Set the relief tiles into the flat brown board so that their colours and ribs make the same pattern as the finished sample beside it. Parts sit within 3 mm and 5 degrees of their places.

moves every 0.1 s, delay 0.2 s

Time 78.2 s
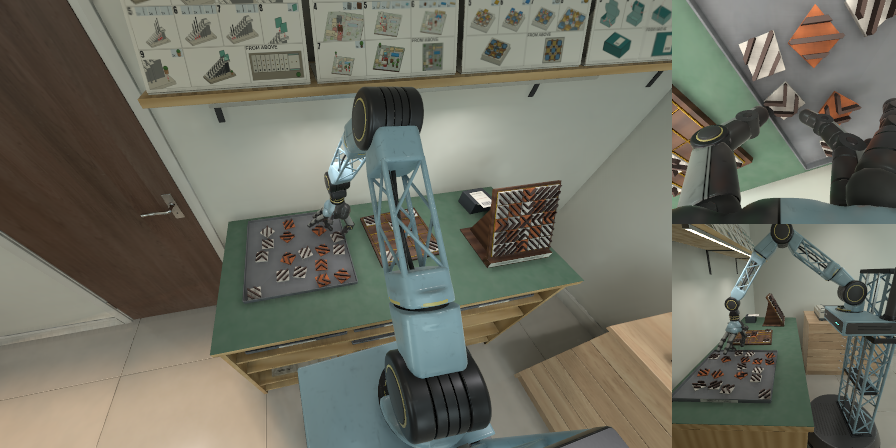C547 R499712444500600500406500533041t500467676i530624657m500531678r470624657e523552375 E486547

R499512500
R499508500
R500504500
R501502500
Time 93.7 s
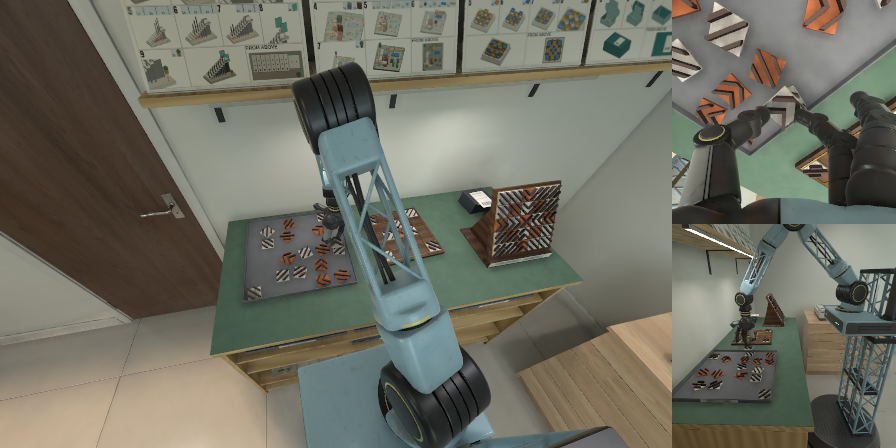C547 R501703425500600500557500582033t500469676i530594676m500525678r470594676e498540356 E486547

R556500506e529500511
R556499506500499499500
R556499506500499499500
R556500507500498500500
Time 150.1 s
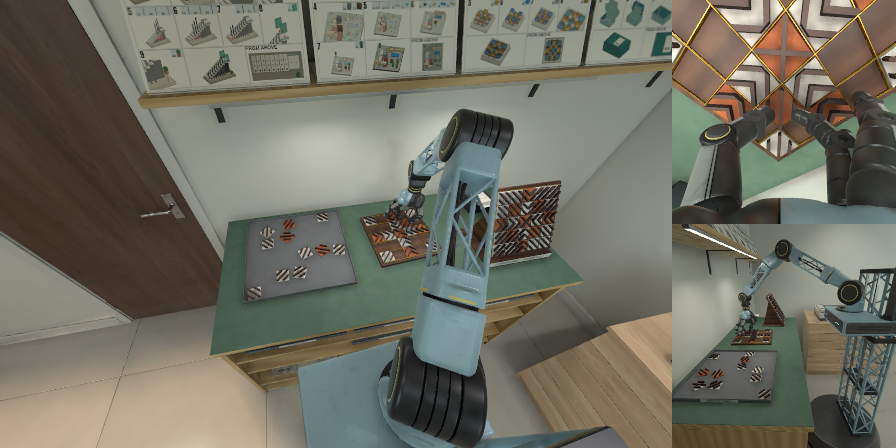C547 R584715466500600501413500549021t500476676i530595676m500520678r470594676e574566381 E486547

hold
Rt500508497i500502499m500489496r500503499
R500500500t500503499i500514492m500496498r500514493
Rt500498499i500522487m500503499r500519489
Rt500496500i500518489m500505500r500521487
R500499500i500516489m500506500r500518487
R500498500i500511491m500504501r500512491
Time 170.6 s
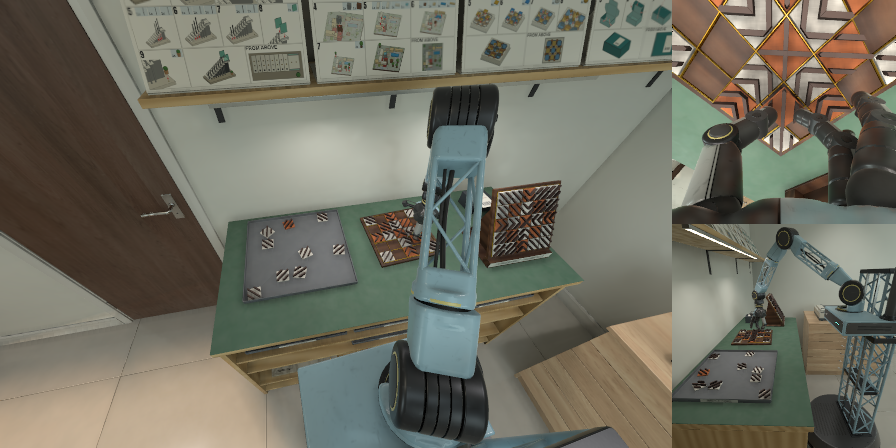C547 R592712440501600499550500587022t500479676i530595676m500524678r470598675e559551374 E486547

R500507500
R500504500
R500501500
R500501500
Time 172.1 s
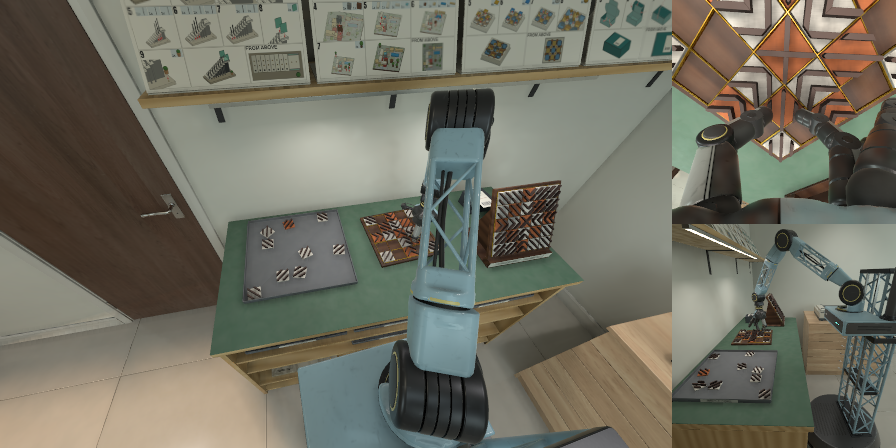C547 R592714440501600499550501587030t500472676i530624657m500525678r470622659e559553376 E486547

R487478501499503500500t500501500
R476480504499506500500t500501500
R465485506500509500500
R454492507500513500500
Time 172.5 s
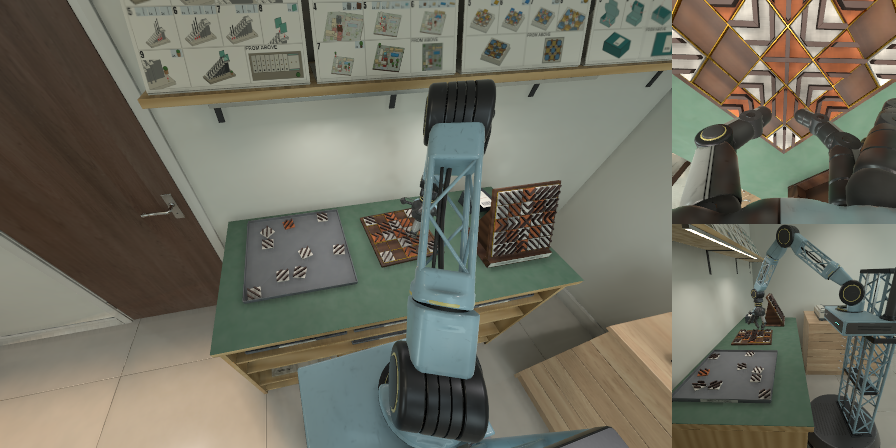C547 R589706440501600499552501585031t500471676i530625657m500525678r470622659e556549373 E486547

R447496508500515500500
R443500509500515500500
R443500510500515500500
R443500509500515500500
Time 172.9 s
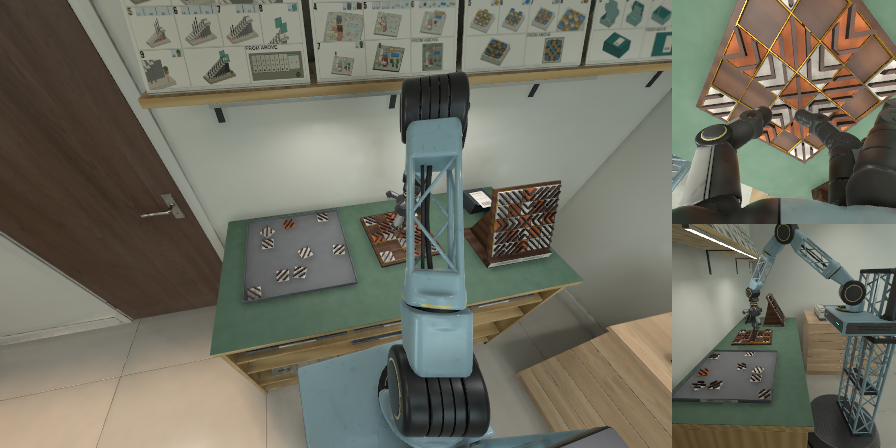C547 R569703443500600499567501574030t500472676i530625657m500525678r470622659e544546372 E486547

R444500509500515500500
R444500509500515500500
R443500509500515500500
R443500509500515500500
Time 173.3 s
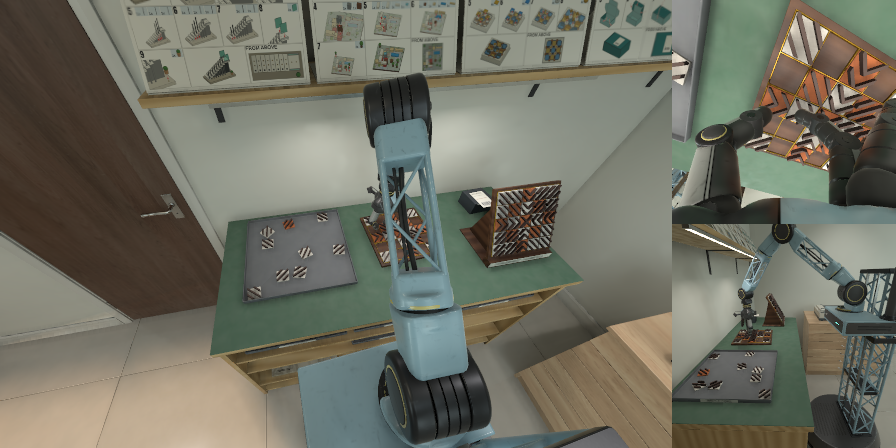C547 R546703446501600499582500558030t500472676i530625657m500525678r470622659e527547372 E486547

R443500509500515501500
R444500509500515501500
R444499510500515500500
R443500509500515500500
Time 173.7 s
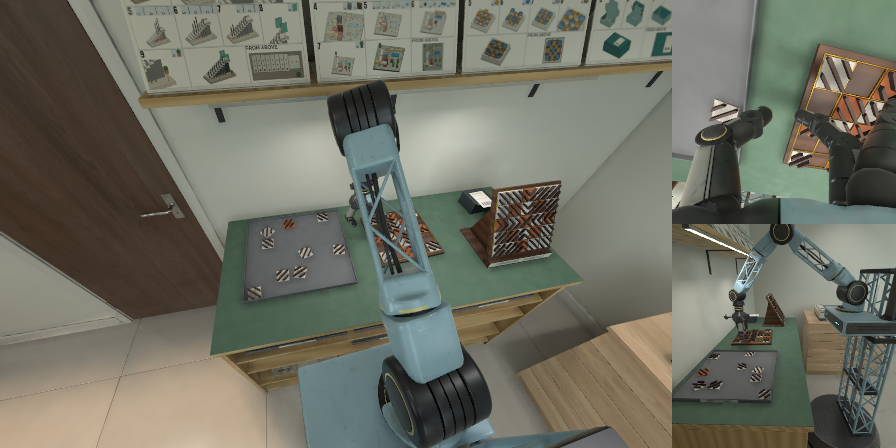C547 R523703450500600499592501539030t500472676i530625657m500525678r470622659e511550371 E486547

R443500509501515500500
R444500509501515500500
R445500509500515500500
R443500509500514500500
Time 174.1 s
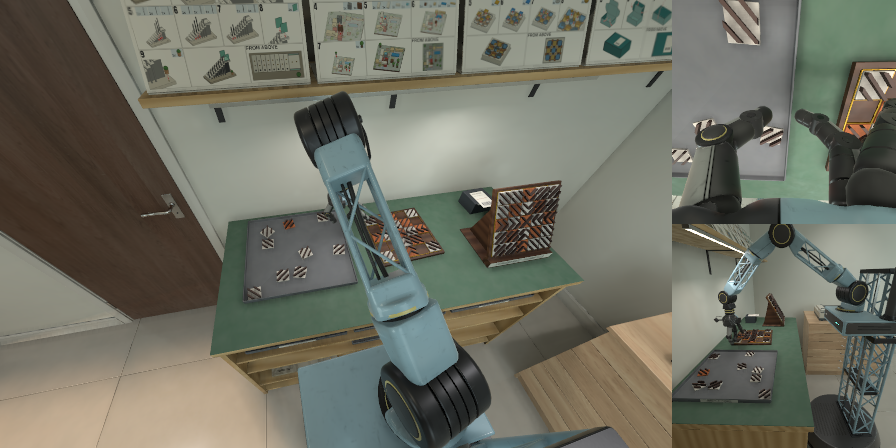C547 R500703453500600499598500518030t500472676i530625657m500525678r470622659e496555368 E486547

R444500509501515500500
R443500509501515500500
R444502509500515500500
R444507510500515500500e469528495
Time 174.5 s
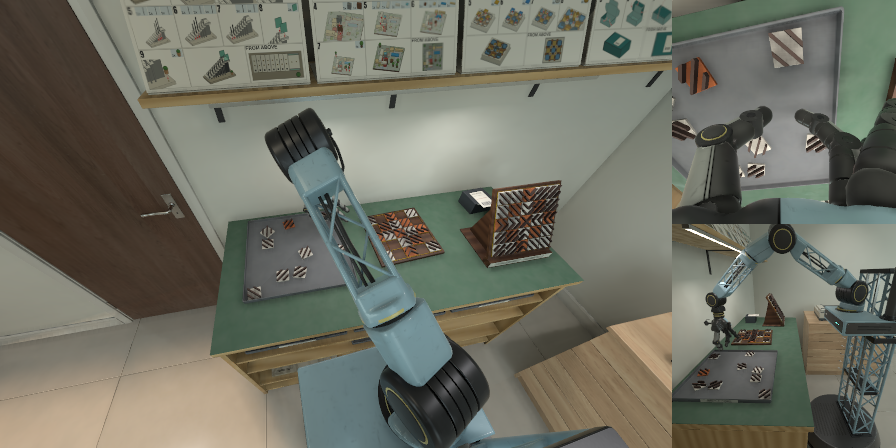C547 R477703457500600499600500496030t500472676i530625657m500525678r470622659e482562365 E486547

R445511509501515501500e470531496
R449511507501513501500e475529497
R456508507501511500500
R466507506500509500500
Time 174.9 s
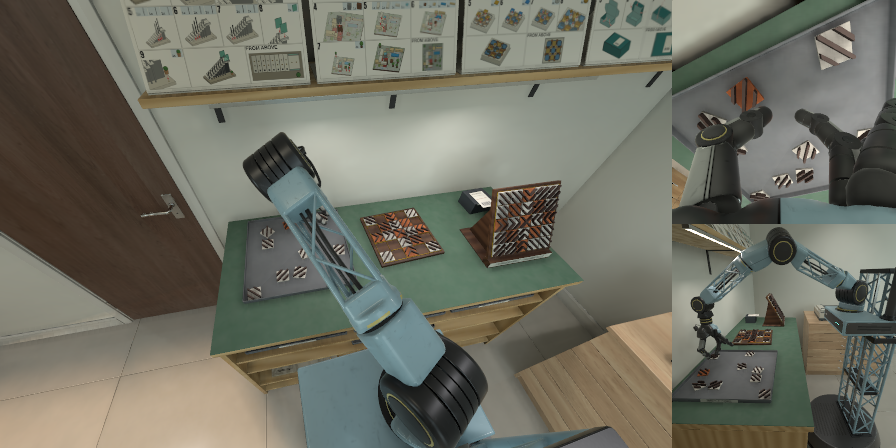C547 R454706460500600499597500475030t500472676i530625657m500525678r470622659e470573363 E486547

R474509504500507501500
R484509503501505501500
R492507502
R496504501
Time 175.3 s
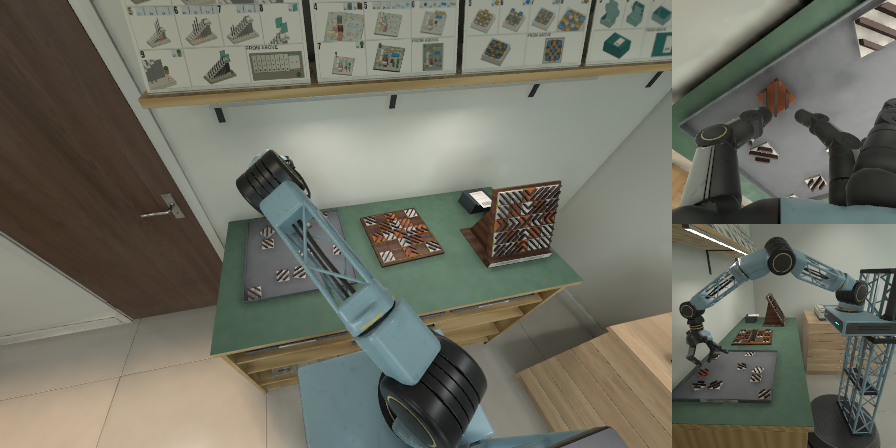C547 R441710462500600499593500463030t500472676i530625657m500525678r470622659e463583363 E486547

hold
hold
hold
hold
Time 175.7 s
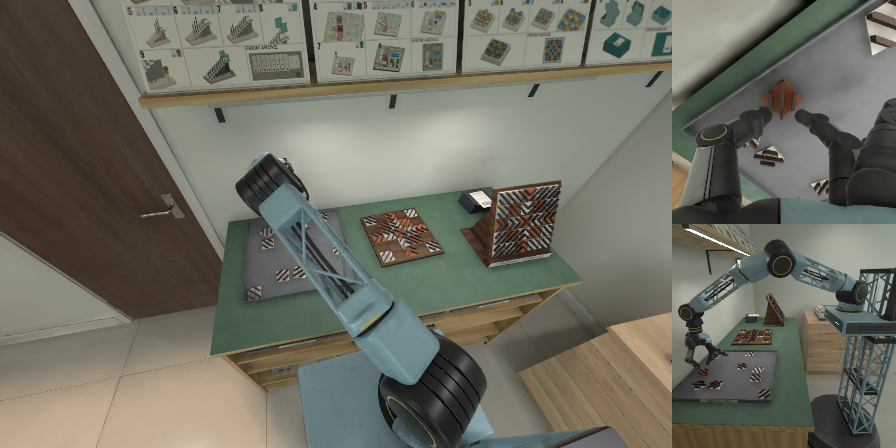C547 R439712463500600500592500462030t500472676i530625657m500525678r470622659e462586363 E486547

hold
R502506501
R503512503
R503516503
R501513503
R500508501500500500500
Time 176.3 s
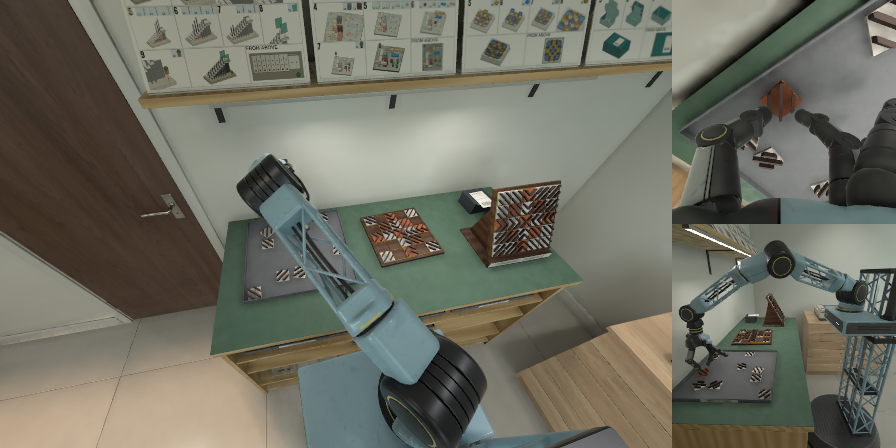C547 R440714463500600500592500462030t500472676i530625657m500525678r470622659e462587364 E486547

R500504500
hold
hold
Rt500501500m500499500r500502498
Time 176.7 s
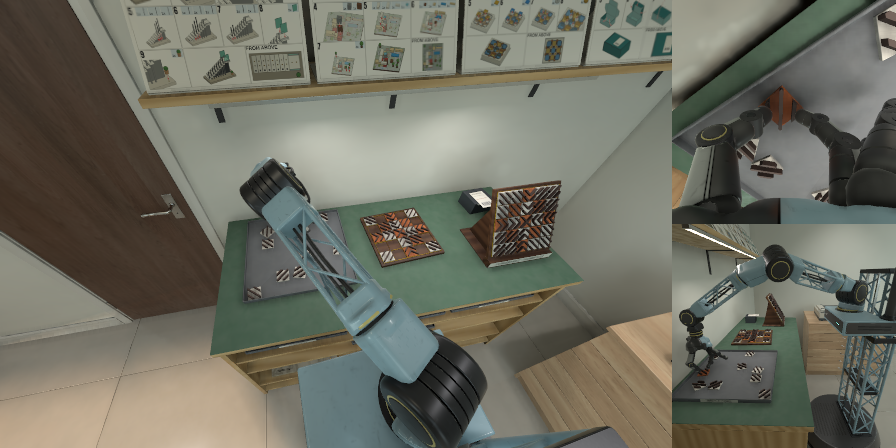C547 R440718464500600500592500462030t500472676i530625657m500525678r470622659e462590365 E486547

Rt500505500m500496500
hold
Rt500505500m500496500r500503497
Rt500505500m500496500
Rt500499500m500496500
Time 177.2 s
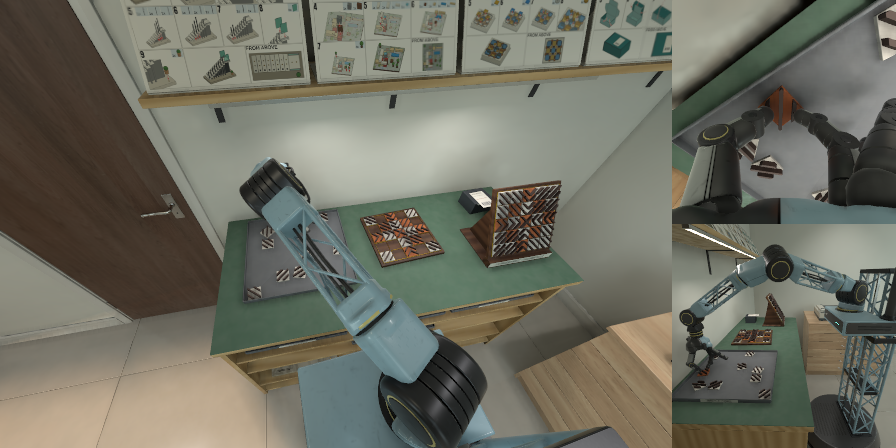C547 R440718464500600500592500462024t500475676i530625657m500522678r470621660e462590365 E486547

Rt500502499m500498499
Rt500505498i500497502m500493497r500501499
R500501500t500508497i500493506m500489496r500497502
Ri500493506r500493505
R500499500i500492506r500493505
R500493500i500492506r500496503
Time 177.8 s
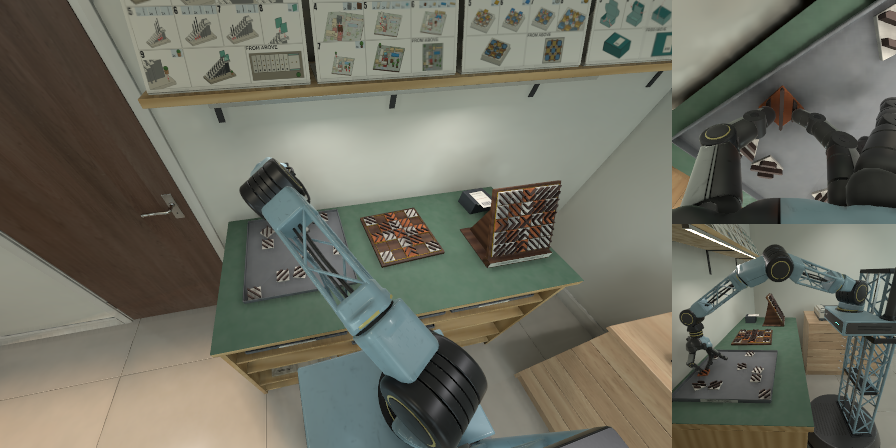C547 R440718464500600500592500462022t500476676i530621660m500521678r470618663e462590365 E486547

R501486500i500492506
R506479499i500492505r500501499
R513476497500501500500i500492505
R524477494
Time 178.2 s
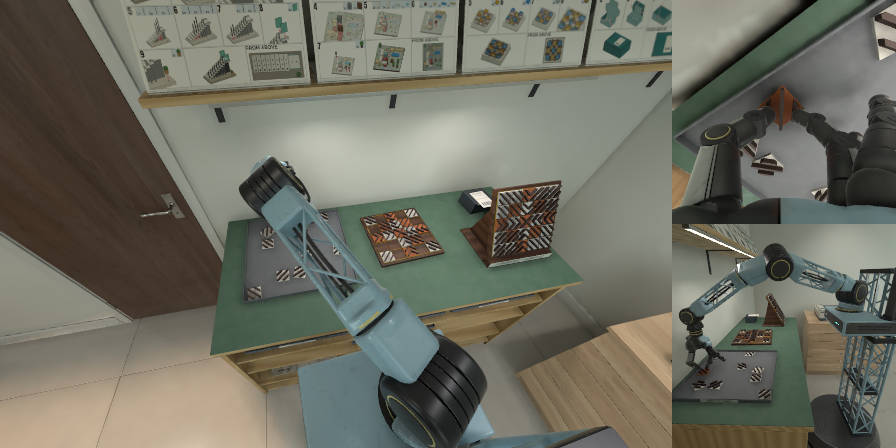C547 R440715463500600500592500462022t500476676i530612667m500521678r470607671e463588365 E486547

R534480490499501500500i500493504r500503498
R545484488499501500500
R552487487500502500500
R555493485i500497501
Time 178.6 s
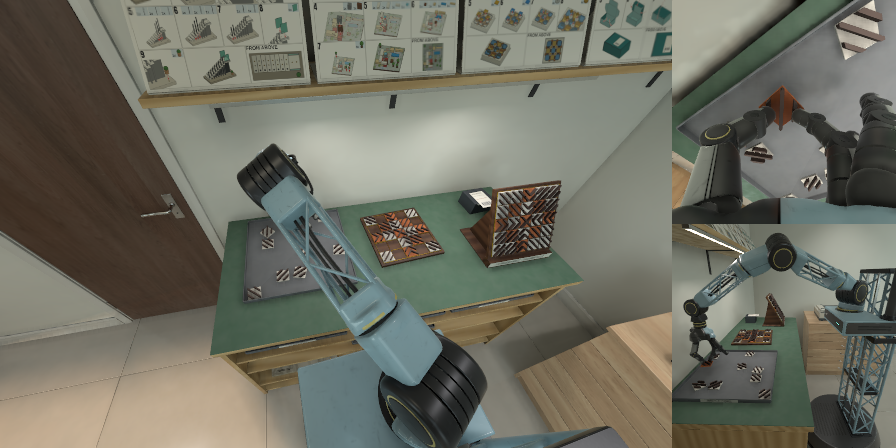C547 R449707461500600500592500461022t500476676i530604672m500521678r470604673e466578363 E486547

R555497485499502499500
R555500485499502499500i500497501r500503498
R555500485i500496502
R555500485500501500500e520483502
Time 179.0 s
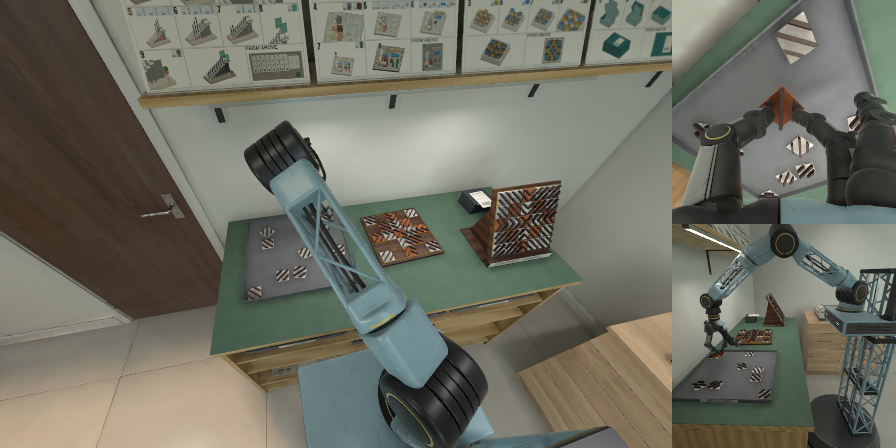C547 R470703456499600500591501459021t500476676i530598675m500521678r470605672e473566362 E486547

R555499485500502500500
R555500485
R555499486499502499500
R555500485499502499500
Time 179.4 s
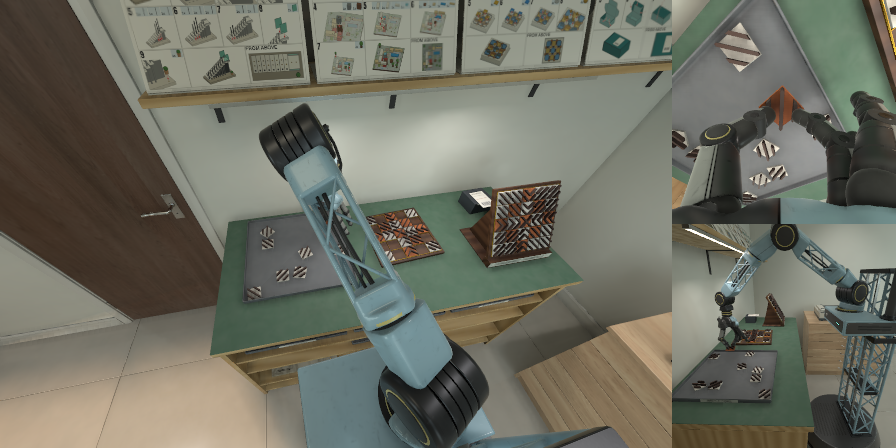C547 R493703450499600500590501457021t500476676i530595677m500521678r470605672e482558362 E486547

R554500485
R555500485500502500500
R555499486
R555500485500502500500
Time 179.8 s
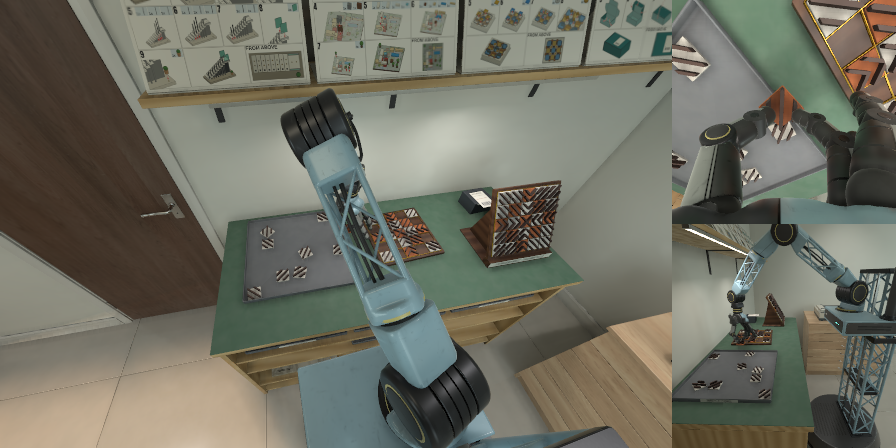C547 R515703444500600500589500455021t500476676i530594677m500521678r470605672e493552364 E486547

R554501485
R555501485500502499500
R554502485
R549503487499502500500
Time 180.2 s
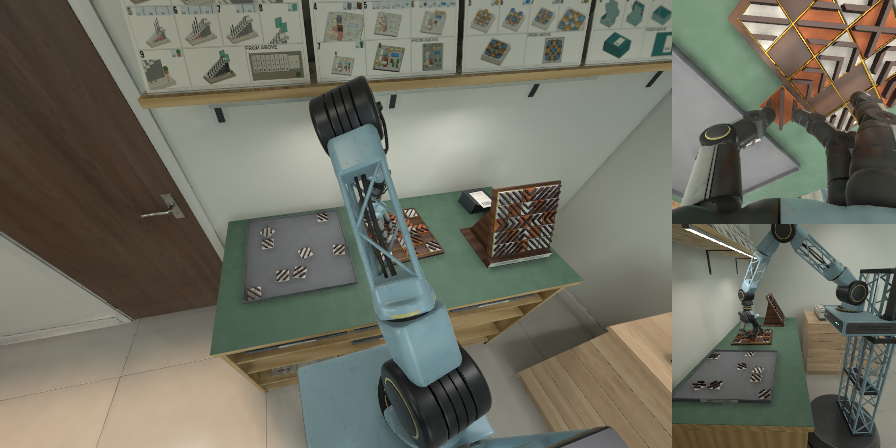C547 R538703439499600500588501453021t500476676i530594677m500521678r470605672e506548367 E486547

R543503488
R534504492500501499500
R525506493500501499500
R515507495
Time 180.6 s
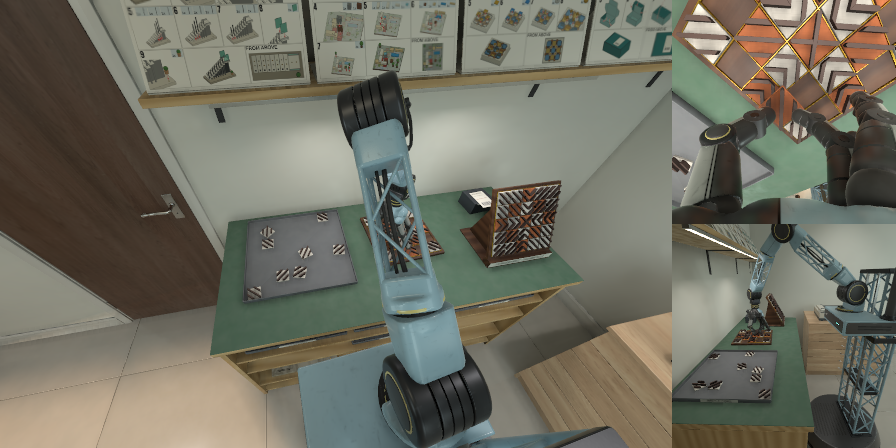C547 R558705433499600500587501451021t500476676i530594677m500521678r470605672e518547370 E486547

R510507497
R504506499
R501505500
R500504500
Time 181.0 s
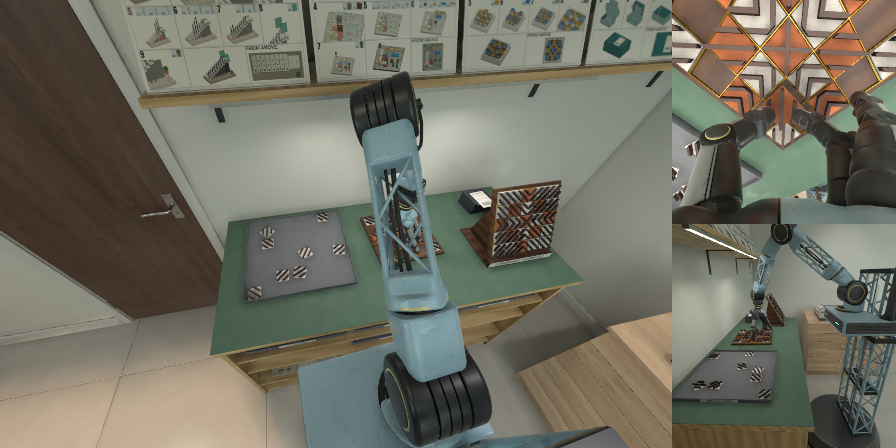C547 R566707431500600500587500450021t500476676i530594677m500521678r470605672e522548372 E486547

R500503500
hold
hold
hold
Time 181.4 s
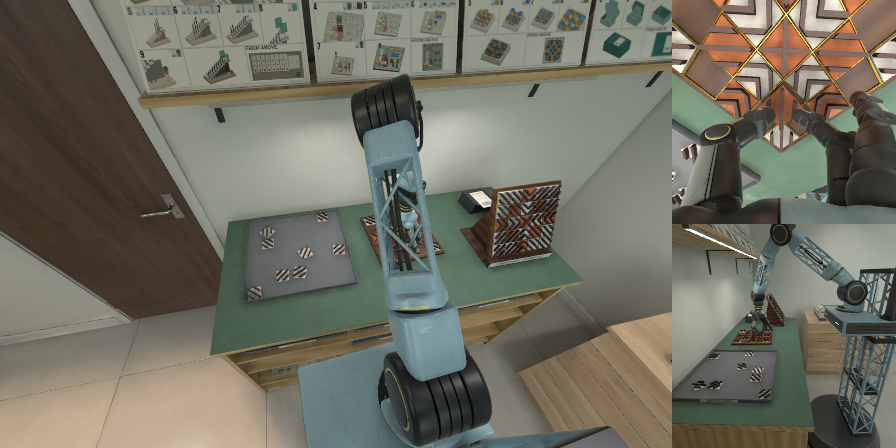C547 R566709431500600499587500450021t500476676i530594677m500521678r470605672e523549373 E486547

R501504500
R502508500500499500500
R502511500499499500500
R502510500
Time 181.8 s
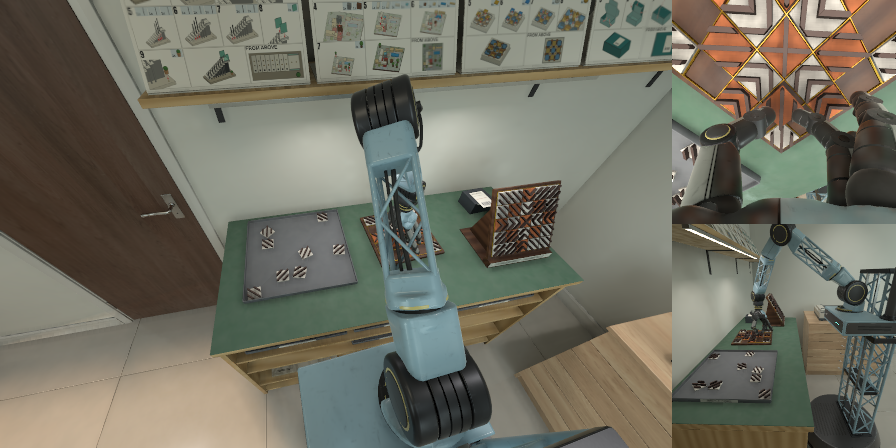C547 R566710431500600500587500450021t500476676i530594677m500521678r470605672e523549373 E486547

R501509500
R500507500
R500504500
hold
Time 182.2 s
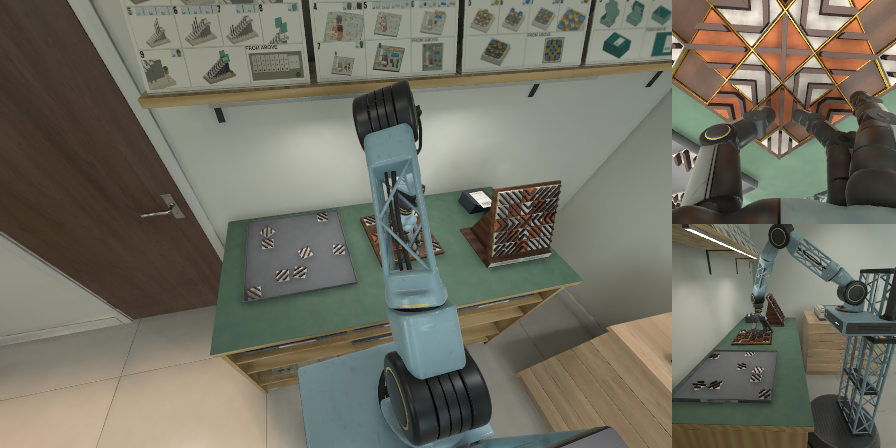C547 R567714431500600498587499451021t500476676i530594677m500521678r470605672e524552376 E486547

hold
Rt500507498i500503498m500490497r500505497
Rt500502499i500514492m500496498r500505496
Rt500498500i500517491m500502500r500511492
R500500500t500496500i500522486m500505500r500516487
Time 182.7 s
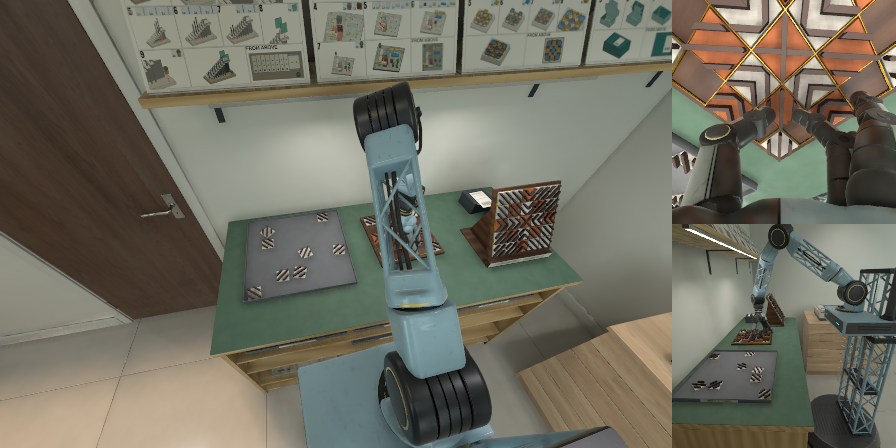C547 R567715431500600499587499451022t500476676i530595676m500521678r470606672e524553376 E486547

Rt500496500i500518487r500514488
R499498500t500495500i500513490
R499493500r500504497
R499487500t500499500
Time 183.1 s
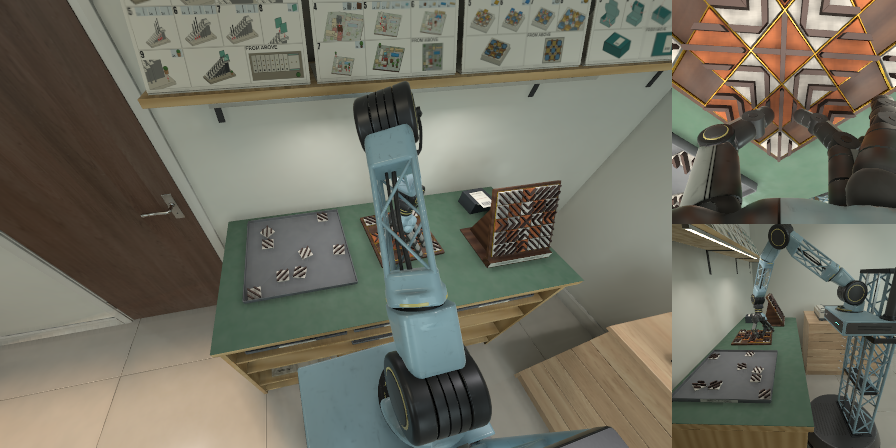C547 R567715431500600499587499451027t500474675i530618663m500525678r470621660e524553376 E486547

R495481499
R489478498500499500500
R477481497500498500500
R466487496500497500500
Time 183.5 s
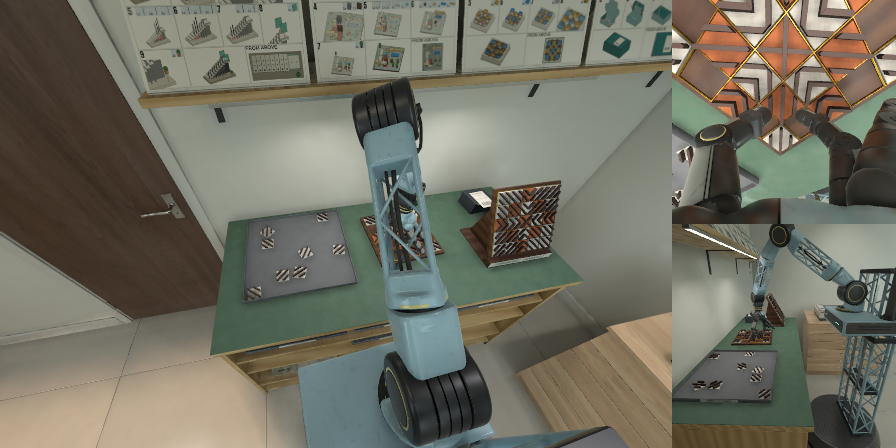C547 R566710431500600499587500451031t500471675i530624658m500526678r470625656e523550373 E486547

R455494495500497500500
R449497495500497500500
R446500494499496500500
R445500495500496500500
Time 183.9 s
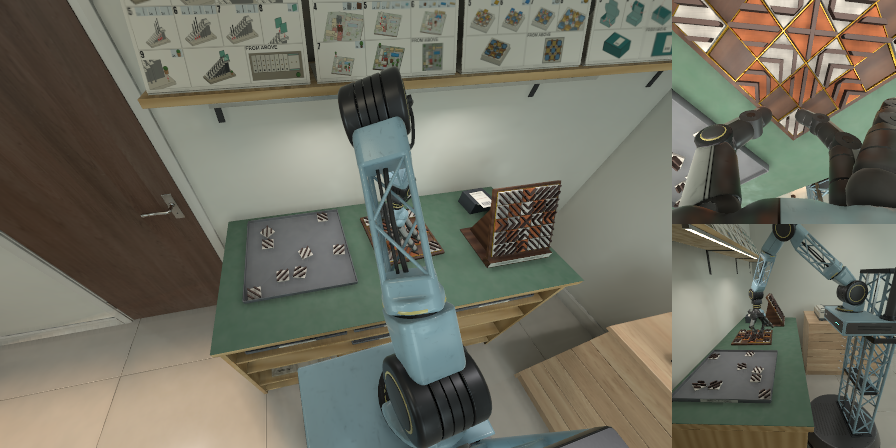C547 R553704430500600499589500454031t500471675i530624658m500526678r470625657e515544367 E486547

R445500495500496500500
R445500494500496500500
R446500494500496500500e468501485
R446500494500496501500
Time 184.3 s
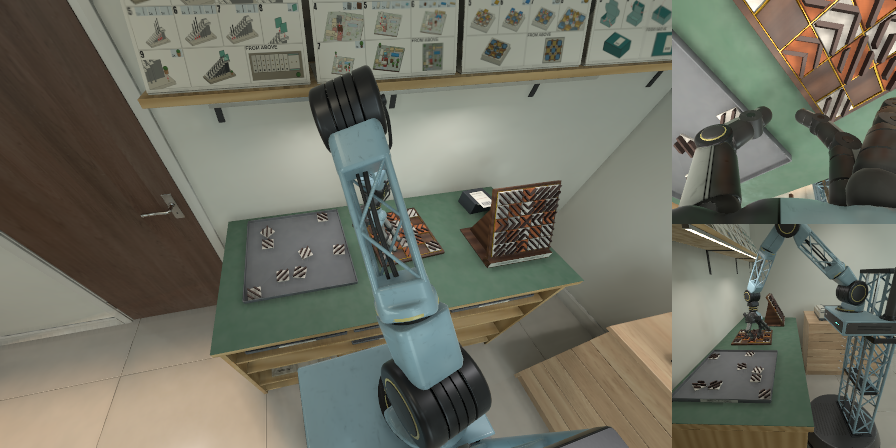C547 R531704427500600499591500458031t500471675i530624658m500526678r470625657e503543362 E486547

R446500494500496501500
R446500494500497500500
R445500494500497500500
R445501494500496500500
